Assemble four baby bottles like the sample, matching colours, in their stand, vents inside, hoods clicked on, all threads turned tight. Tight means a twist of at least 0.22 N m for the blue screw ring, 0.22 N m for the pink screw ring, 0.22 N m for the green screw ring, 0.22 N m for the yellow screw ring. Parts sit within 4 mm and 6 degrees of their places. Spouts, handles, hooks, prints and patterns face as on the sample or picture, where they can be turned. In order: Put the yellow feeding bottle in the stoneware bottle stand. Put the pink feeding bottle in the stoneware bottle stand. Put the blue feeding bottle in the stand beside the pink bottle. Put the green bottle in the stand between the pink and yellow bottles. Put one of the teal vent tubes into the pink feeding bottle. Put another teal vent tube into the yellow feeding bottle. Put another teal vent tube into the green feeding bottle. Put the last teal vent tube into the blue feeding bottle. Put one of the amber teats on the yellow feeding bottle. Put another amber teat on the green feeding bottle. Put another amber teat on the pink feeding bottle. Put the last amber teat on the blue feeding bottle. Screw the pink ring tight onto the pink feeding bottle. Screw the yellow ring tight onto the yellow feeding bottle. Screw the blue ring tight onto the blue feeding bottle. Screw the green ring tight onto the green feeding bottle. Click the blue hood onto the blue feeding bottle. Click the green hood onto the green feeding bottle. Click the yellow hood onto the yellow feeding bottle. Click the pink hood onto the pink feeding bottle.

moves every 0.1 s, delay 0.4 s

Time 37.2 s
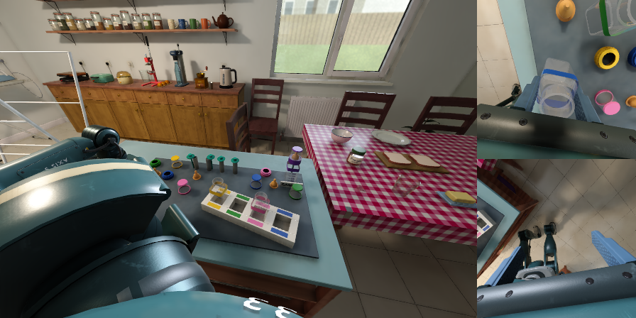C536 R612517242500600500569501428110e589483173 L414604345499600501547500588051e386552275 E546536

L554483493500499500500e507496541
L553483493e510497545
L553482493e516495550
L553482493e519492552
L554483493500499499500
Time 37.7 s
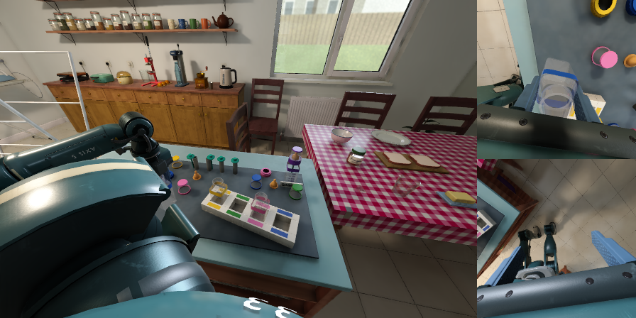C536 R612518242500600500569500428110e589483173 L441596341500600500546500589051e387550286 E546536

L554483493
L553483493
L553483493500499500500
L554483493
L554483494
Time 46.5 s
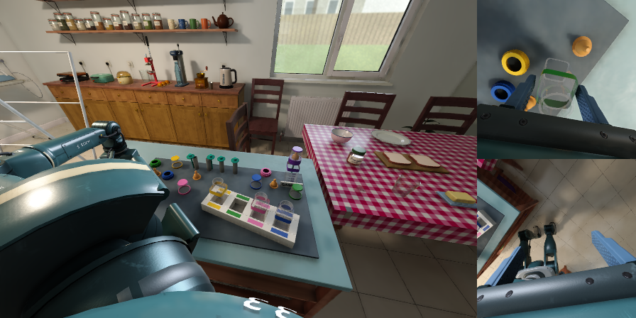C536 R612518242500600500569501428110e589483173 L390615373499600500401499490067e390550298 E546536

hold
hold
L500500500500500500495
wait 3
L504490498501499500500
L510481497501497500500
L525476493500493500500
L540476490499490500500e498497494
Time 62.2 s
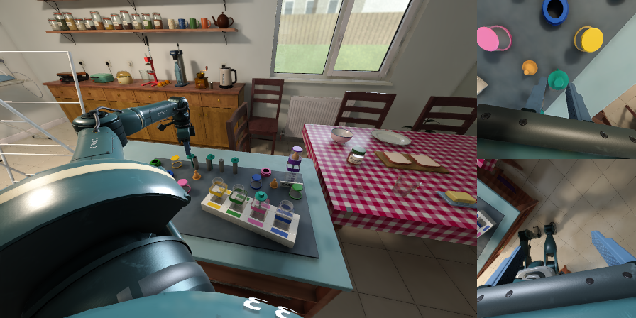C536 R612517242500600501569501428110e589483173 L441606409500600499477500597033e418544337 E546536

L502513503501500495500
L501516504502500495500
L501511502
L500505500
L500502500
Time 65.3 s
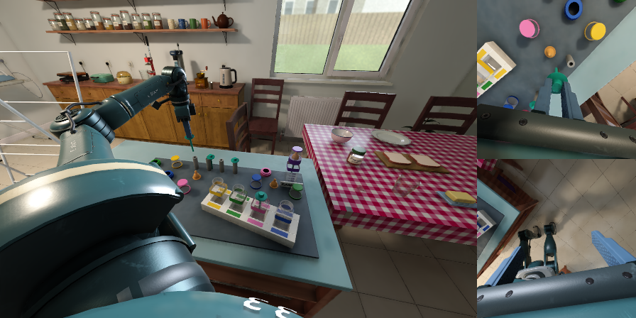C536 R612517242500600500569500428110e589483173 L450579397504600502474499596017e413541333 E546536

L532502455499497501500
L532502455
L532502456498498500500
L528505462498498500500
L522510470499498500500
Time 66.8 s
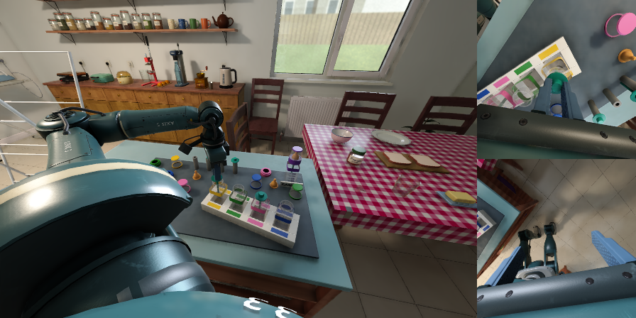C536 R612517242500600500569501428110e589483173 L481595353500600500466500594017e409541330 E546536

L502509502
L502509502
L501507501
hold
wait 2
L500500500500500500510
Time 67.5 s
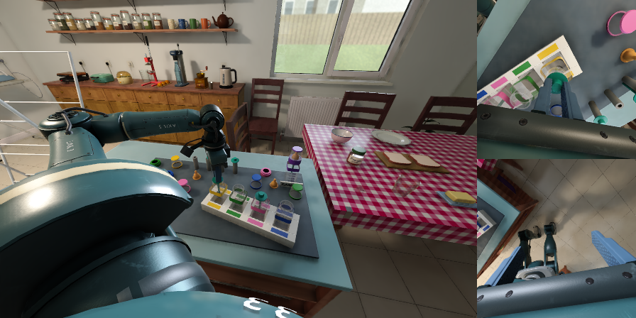C536 R612517242500600500569501428110e589483173 L482598354500600500466500594017e410541330 E546536

hold
hold
hold
L500496501
L499488503
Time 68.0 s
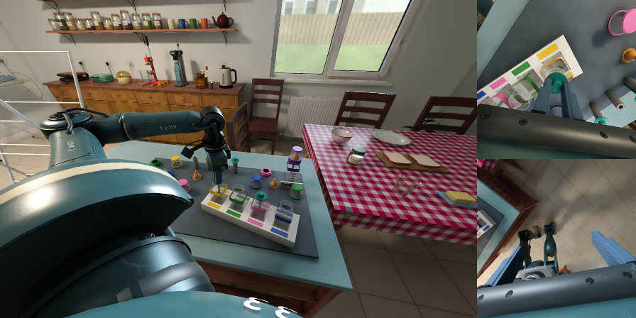C536 R612517242500600500569501428110e589483173 L482599354500600500466500594021e410541330 E546536

L496485512
L492489525
L490496536
L488502543500499500500
L487507546500499500506
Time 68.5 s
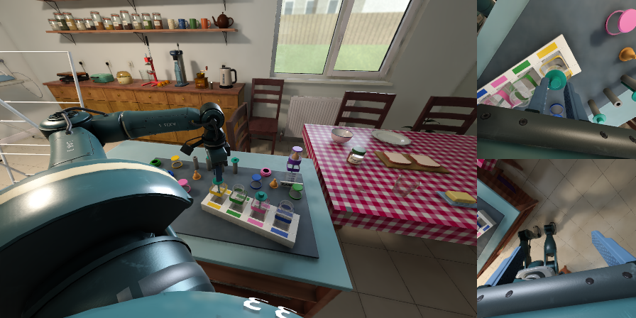C536 R612517242500600500569501428110e589483173 L481595355500600500466500594027e410541330 E546536

L487510547
L486512547
L486513546
L487514546
L488514546
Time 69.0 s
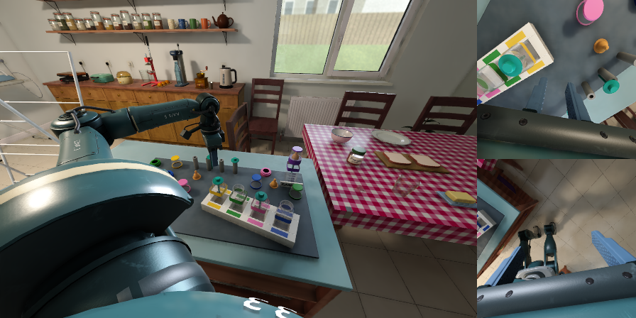C536 R612517242500600501569501428110e589483173 L476595376500600500465501594033e413542333 E546536

L489514541501499500500
L491514532
L494510520
L498504509
L500501502
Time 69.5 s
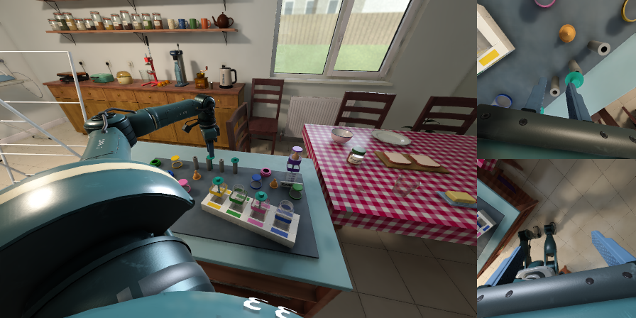C536 R612517242500600501569501428110e589483173 L469603401500600499465501594033e422546340 E546536

hold
hold
L501508500
L501516501
L501515501
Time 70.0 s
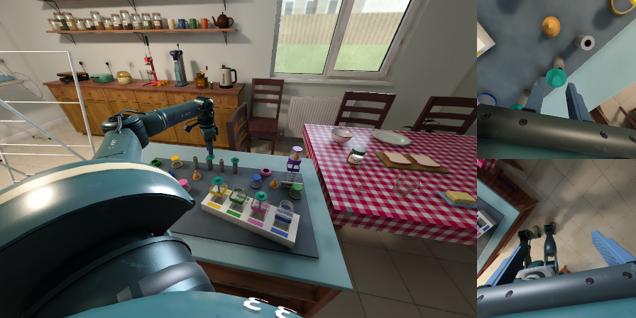C536 R612517242500600501569501428110e589483173 L467606408500600500464500593033e428548343 E546536

L501509500
hold
hold
hold
L500500500500500500482
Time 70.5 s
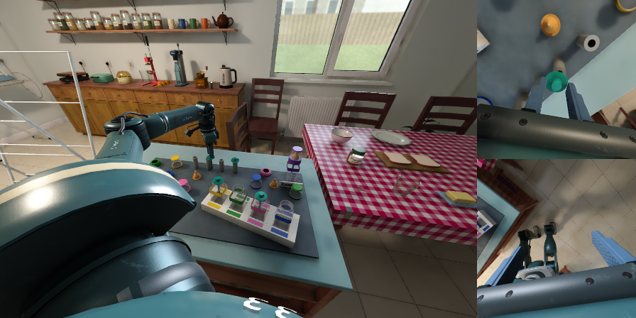C536 R612517242500600500569501428110e589483173 L467611408500600500464500593033e429549343 E546536

hold
hold
hold
hold
hold
L500501500500500500497
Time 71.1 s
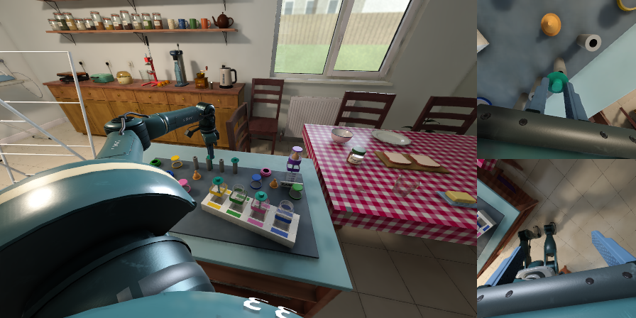C536 R612517242500600500569501428110e589483173 L467612408500600500464500593021e429549343 E546536

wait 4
L499485500
L499469500
L500457500e498488500
L501454498e499486501
L504459492
L508468483
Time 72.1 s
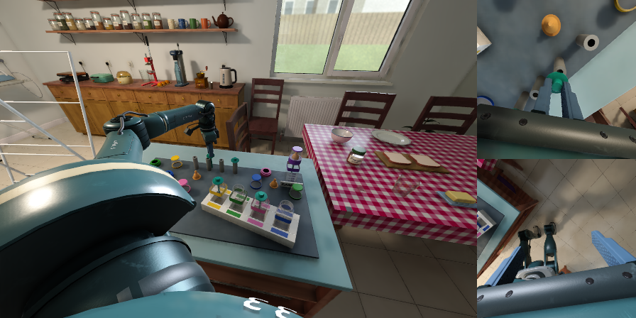C536 R612517242500600500569500428110e589483173 L467608408500600500464500593017e429549343 E546536

L515476470499499500500
L521480459
L524485453500499500500
L526488451500498500500
L526490451
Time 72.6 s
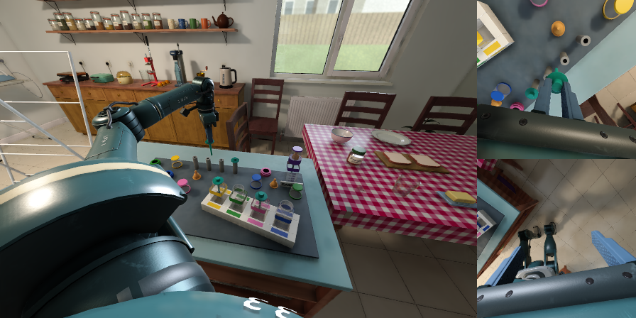C536 R612517242500600500569501428110e589483173 L469587403500600501464499593017e427543342 E546536

L526492451499499500500
L527492450499499500500
L527493450499498500500
L527495450
L527498451499499500500
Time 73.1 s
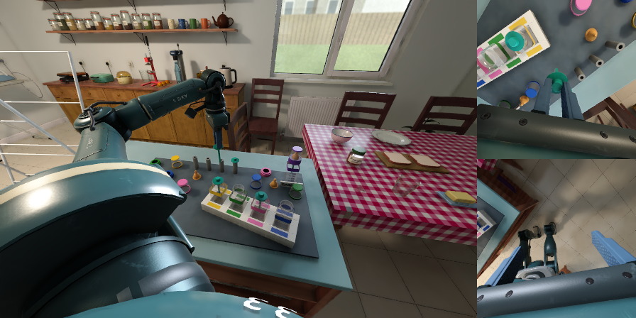C536 R612517242500600500569500428110e589483173 L482579378500600501462499592017e420542338 E546536

L523504457499499500500
L518511467
L511524481
L504535493
L501538499
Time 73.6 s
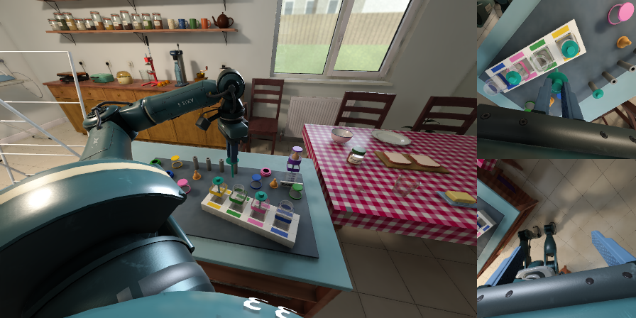C536 R612517242500600500569500428110e589483173 L496577351500600501459499591017e423542341 E546536

L500533500
L500520500
hold
hold
hold
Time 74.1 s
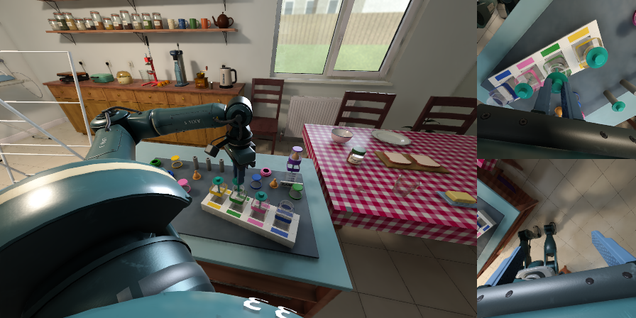C536 R612517242500600500569501428110e589483173 L500593344500600500459500591017e425545341 E546536

L501504502
L501509503
L501510502500499500500
L500507501e499498500
L500503500e500497500
hold
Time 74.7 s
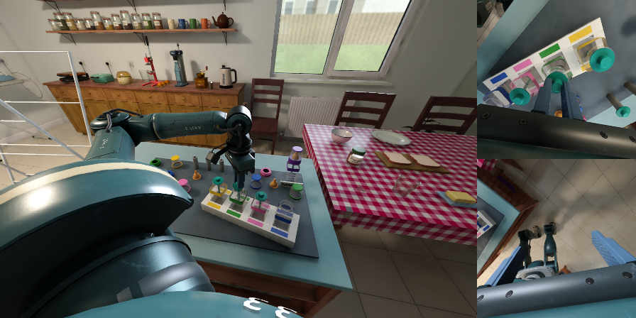C536 R612517242500600501569501428110e589483173 L500596345500600500459500591017e425546341 E546536

hold
L500500500500500500510
hold
hold
hold
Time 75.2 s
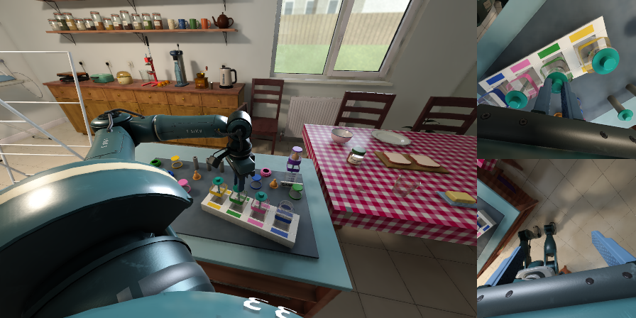C536 R612518242500600500569501428110e589483173 L500599345500600500458500591017e425546341 E546536

L500499500
L500492502
L500484507
L498485520
L496490534
L496497544
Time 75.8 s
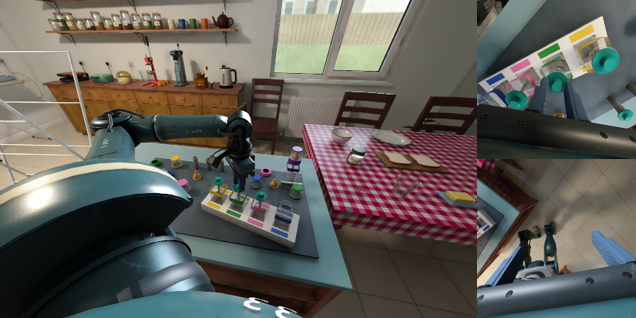C536 R612517242500600500569501428110e589483173 L500598345500600500458500591027e425545341 E546536

L496502548500499500506
L496506549
L495508549
L495510549
L496511549
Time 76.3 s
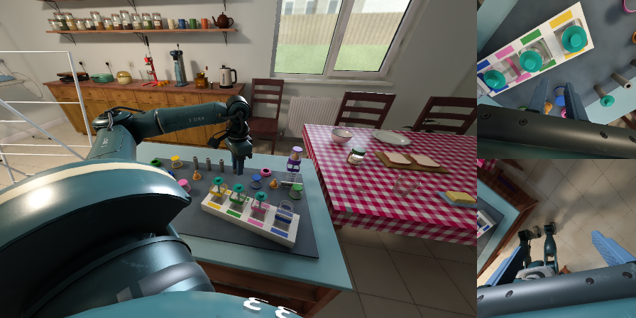C536 R612517242500600501569501428110e589483173 L499593361500600499458500591027e426545342 E546536

L496514549501499500500
L496517546e521501508
L497519535e518502506
L498518523
L499512511
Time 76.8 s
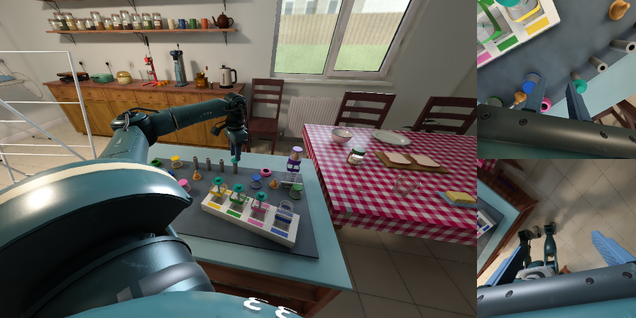C536 R612517242500600501569501428110e589483173 L496598387500600499457501590033e433547345 E546536

L500504504
hold
hold
L501509501
L502516502
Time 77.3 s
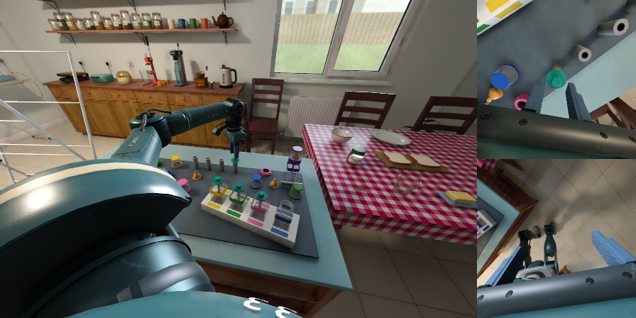C536 R612517242500600501569501428110e589483173 L495606401500600500457500590033e442549348 E546536

L502515501
L501509500
hold
hold
L500500500500500500482
hold
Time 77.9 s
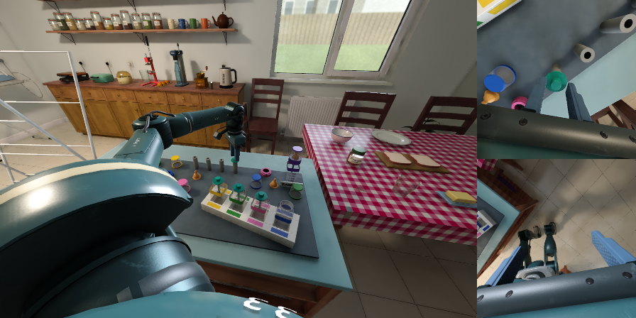C536 R612517242500600500569501428110e589483173 L496611401500600500456500590033e443550348 E546536

hold
hold
hold
hold
L500485500500500500497
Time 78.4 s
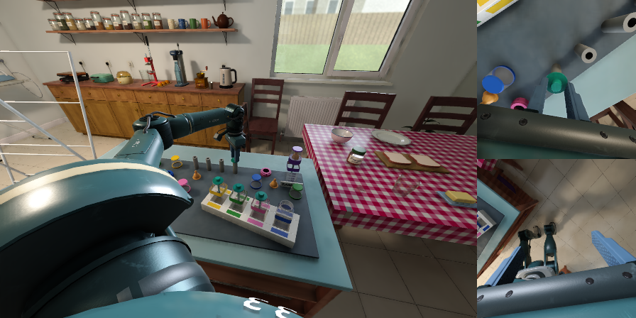C536 R612517242500600500569501428110e589483173 L496611401500600500456500590024e443551348 E546536

L500469500
L500457500
L501454498
L504459492
L509468483
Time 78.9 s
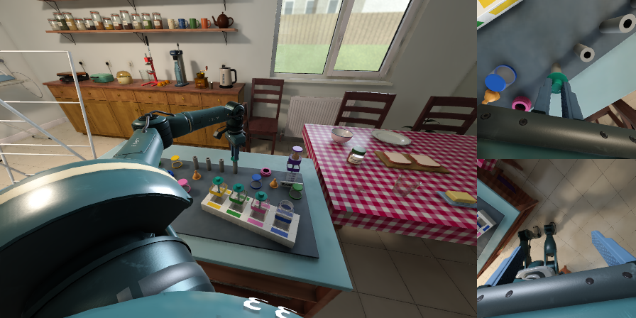C536 R612517242500600500569501428110e589483173 L496605401500600500457500590017e442549348 E546536

L516477470
L522482458500501500500
L526486453
L527489451499501500500
L527491451499501500500
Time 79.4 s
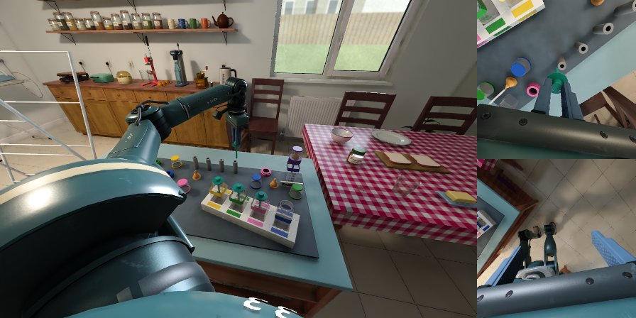C536 R612517242500600500569501428110e589483173 L499587396500600501456499590017e442544348 E546536

L527492451e510496504
L527493450500501500500
L527493450499502500500
L527493451
L528494451500501500500
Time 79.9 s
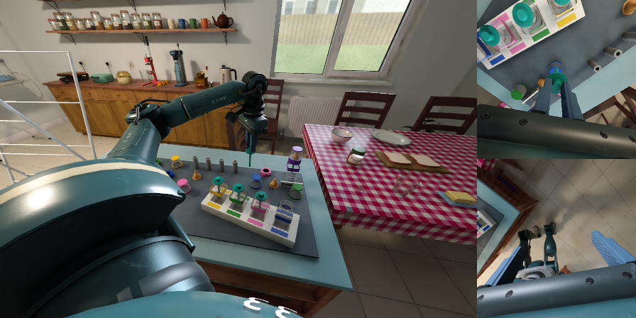C536 R612517242500600500569500428110e589483173 L512580371500600501458499591017e442543348 E546536

Re500500501 L528496451500501500500e530491504
L527498452e531486502
L523503459
L518511467500501500500
L510525481
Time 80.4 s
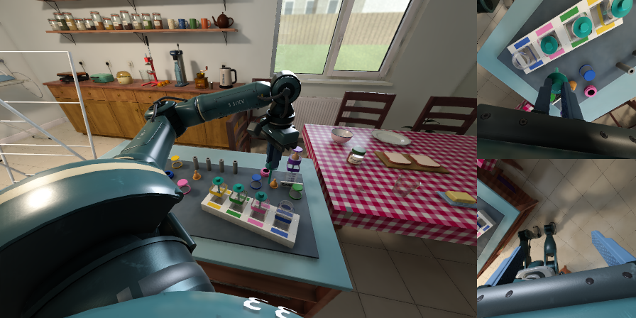C536 R612517242500600500569500428110e589483173 L528576341500600501460499592017e456541351 E546536

L504535494
L500538500
L500534501
L500520500
hold
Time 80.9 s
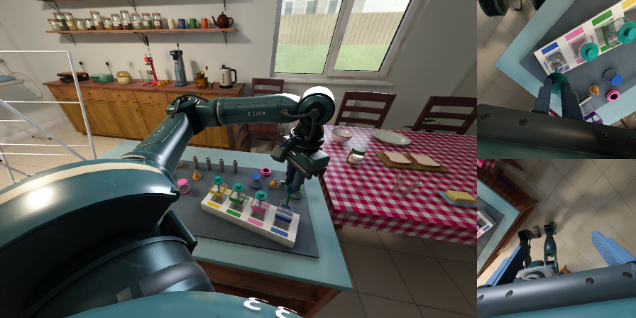C536 R612517242500600501569501428110e589483173 L536583327500600501461499592017e466540351 E546536

hold
hold
hold
hold
L500500501
hold
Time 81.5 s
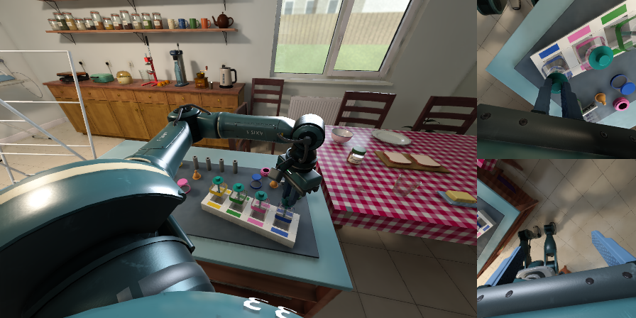C536 R612517242500600500569501428110e589483173 L536594327500600501461500592017e465546351 E546536

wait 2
L501505500
L500510501
L500511501
L500508500
hold
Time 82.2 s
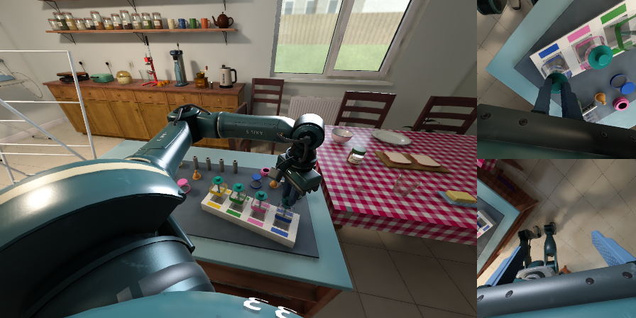C536 R612517242500600500569501428110e589483173 L536594327500600501461499592017e465546351 E546536

L500501500
hold
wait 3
L500501500
hold
hold
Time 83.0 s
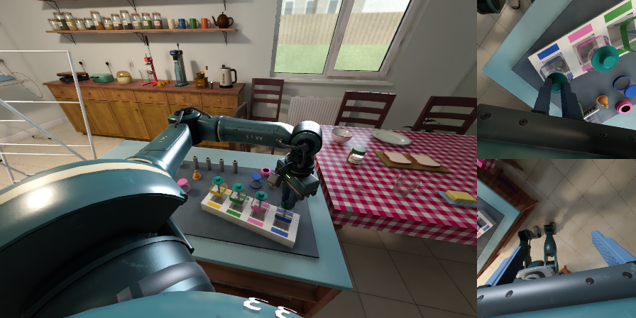C536 R612517242500600501569501428110e589483173 L536598327500600500461500592017e465548351 E546536

L500501500500500500510
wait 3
L498494500
L495483501
L485477503
L469480505
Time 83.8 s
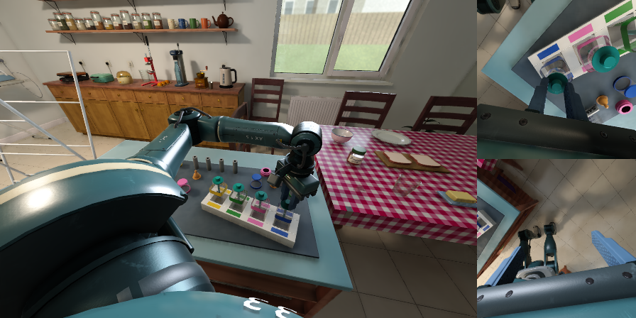C536 R612517242500600500569501428110e589483173 L536599327500600500461500592027e465548351 E546536

L456489508500499500516
L449497510
L447504510e440495486
L447508510
L447509509499499500500
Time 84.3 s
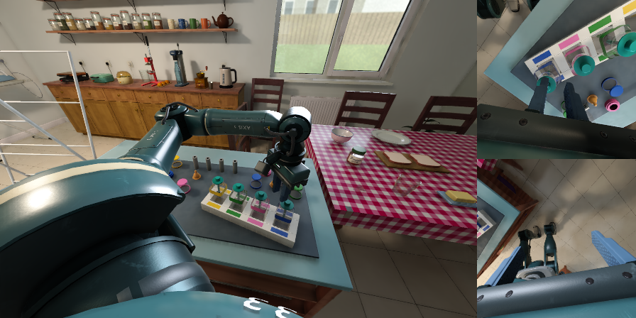C536 R612517242500600501569501428110e589483173 L527590329500600501461500592027e457545351 E546536

L447510509
L447511510500499501500
L447511510500499501500
L447511510
L447511510
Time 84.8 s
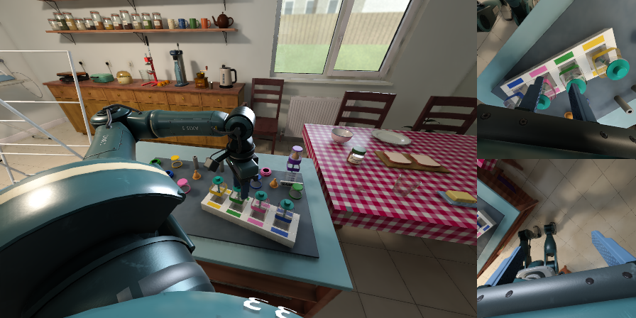C536 R612517242500600501569501428110e589483173 L496593335501600500460501591043e420543338 E546536

L447510510500499500500
L447510510
L448510510
L448511510500499501500e484493461
L447511510e487497463
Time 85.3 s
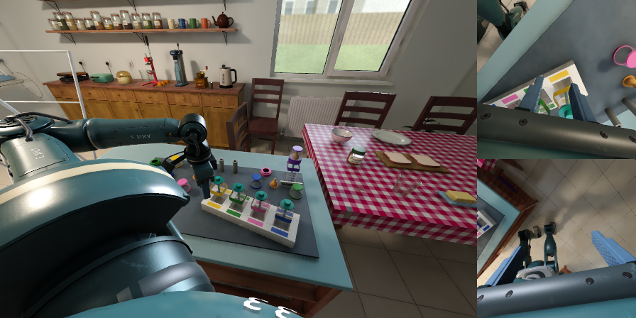C536 R612517242500600501569501428110e589483173 L470599340501600500459500591043e400540319 E546536

L447511510e490497466
L448510509500499500500e494497472
L448510509e496499478
L447510510e497500482
L448511510500500500500e498501487
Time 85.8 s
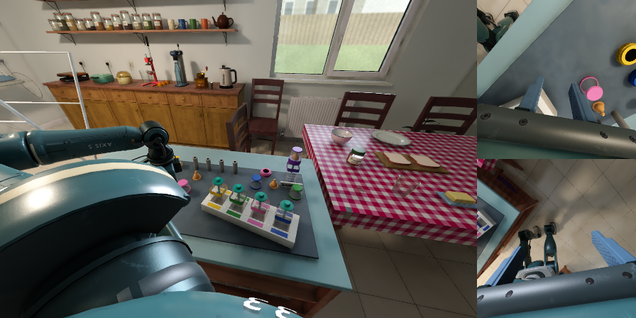C536 R612517242500600500569501428110e589483173 L438606346500600500457500590043e388535292 E546536

L448511510e499501492
L448511510500499500500e499504495
L448511510e499507498
L448512510
L453513509
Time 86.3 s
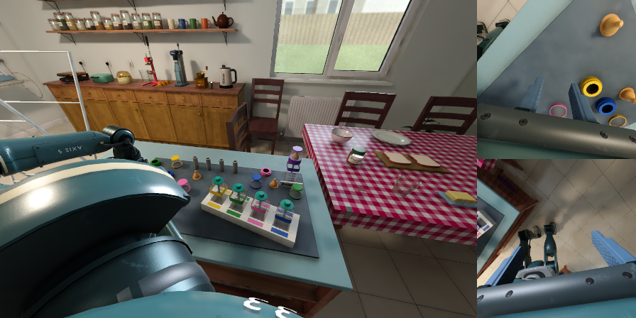C536 R612517242500600501569501428110e589483173 L410611352501600500456500590043e386535283 E546536

L463513508500499501500
L477509505
L490504502
L498500500501500500500
L500500500
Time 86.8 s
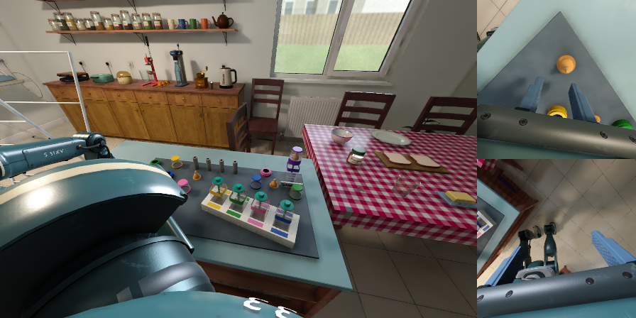C536 R612518242500600501569501428110e589483173 L386617356501600500455501589043e386539284 E546536

hold
L500505500
L501514500
L501522500e500510503
L501523500
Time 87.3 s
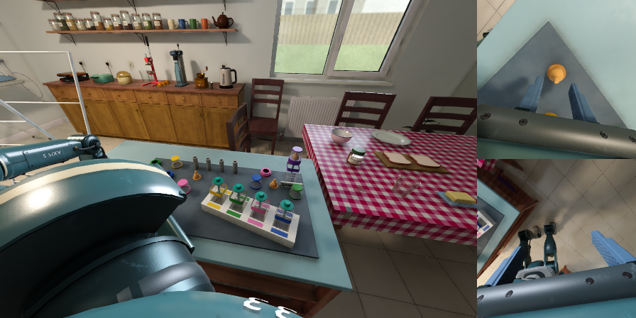C536 R612518242500600501569501428110e589483173 L382619357500600500455500589043e386540286 E546536

L500519500
L500512500
L500505500
L500502500
hold
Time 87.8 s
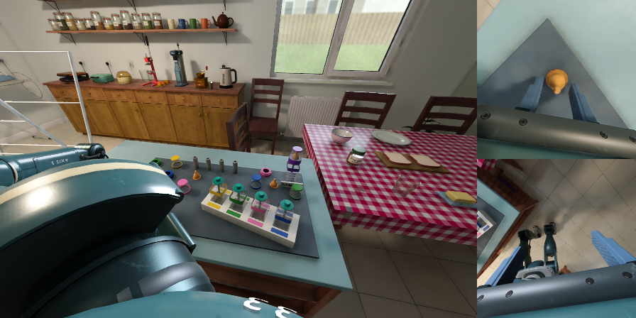C536 R612517242500600500569501428110e589483173 L382629357500600500455500589043e387543288 E546536

hold
L500499500500500500482
L500500500
hold
hold
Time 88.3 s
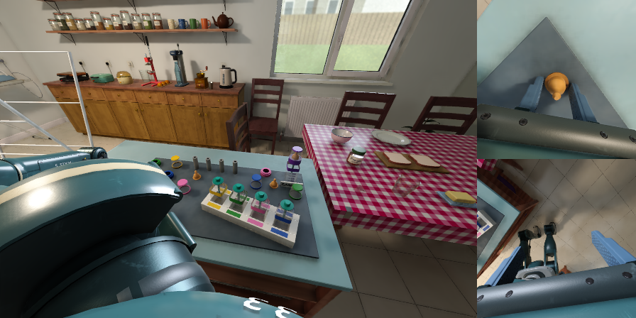C536 R612517242500600500569501428110e589483173 L382630357500600500455500589043e387544289 E546536

hold
L500500500500500500497
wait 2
L503490500
L508479500
L521473499e499489493
L535473498e499490492
L544475499500499500500e500490497
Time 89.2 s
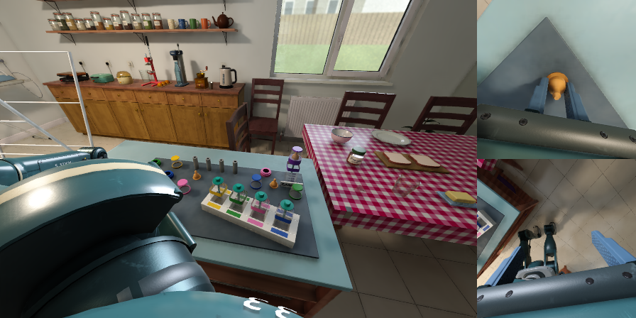C536 R612517242500600500569501428110e589483173 L382630357500600500455500589027e387544289 E546536

L546478499e501490502
L548481499e501493504
L549483499500499500500e502496509
L549484499e502497511
L549484499e503499515
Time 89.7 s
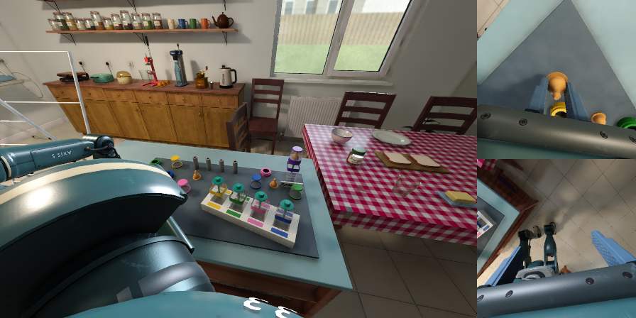C536 R612517242500600500569500428110e589483173 L396617357500600500454500589027e386538285 E546536

L549483499e505501520
L549484499499499500500e506502524
L549484499e507503526
L549484499500499499500e510504529
L549484499e512506531
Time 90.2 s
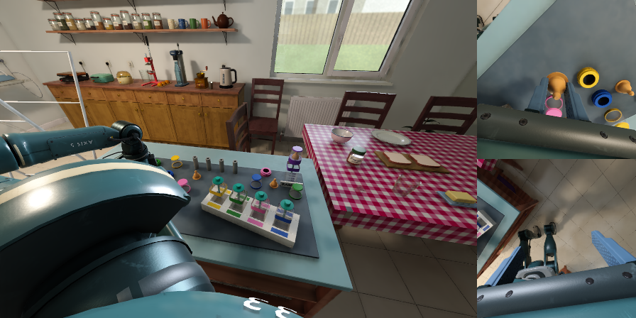C536 R612517242500600500569500428110e589483173 L422608356500600501453499588027e387535290 E546536

L549483499
L550485499500499500500
L550486499
L550488499500499500500
L547492499
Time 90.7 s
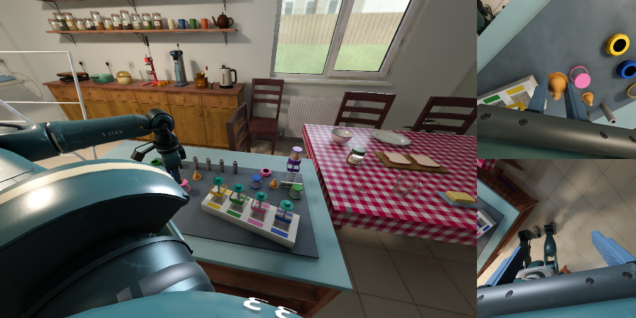C536 R612518242500600500569500428110e589483173 L449599355500600500452500588027e392538305 E546536

L537500499
L525506499
L512506500
hold
hold
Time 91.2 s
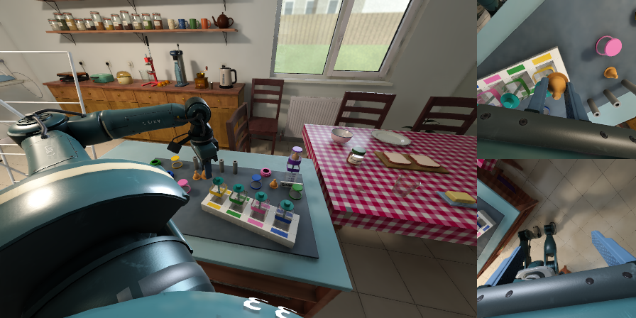C536 R612518242500600500569500428110e589483173 L477592354500600500450500587027e408541328 E546536

hold
hold
L500502500
L500504500
L500507501
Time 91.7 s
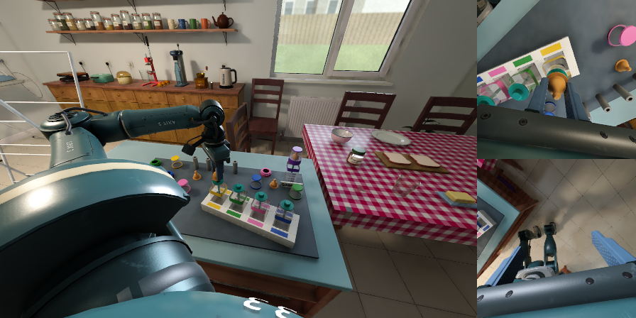C536 R612518242500600500569501428110e589483173 L482594354500600500450500587027e410542330 E546536

L500509501
L500509500
L500506500
L500503500
L500501500
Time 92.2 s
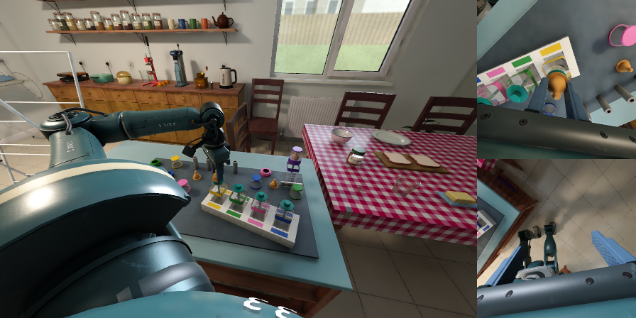C536 R612518242500600500569501428110e589483173 L482597354500600500450500587027e410542330 E546536

hold
hold
L500500500500500500510
hold
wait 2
L500492500
